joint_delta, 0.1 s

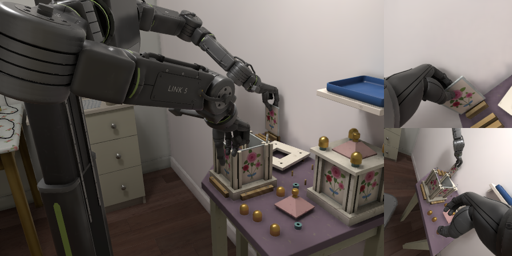R joints 100 81 -124 131 88 -34 -21, 367 -218 220, 0 0 -100, 43 90 0, 33, tips 13 16 105, 20 62 105, 5 62 105, -8 34 56, -17 33 50. L joints 70 58 -106 100 13 -60 106, 555 341 133, 21 10 -97, -87 -44 -23, 1, tips 12 -31 104, 20 -45 105, 5 -45 105, -8 -34 51, -18 -34 46. Torso joints 847. Base. Camera 352 -877 555, -8 92 -37, 100 6 -6

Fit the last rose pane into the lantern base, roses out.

R500501500501499500500499t500500500i500500500m500500500r500500500l500500500 L509515499533496504481499t500495499i499502499m500502499r500500500l500500500 B500500500
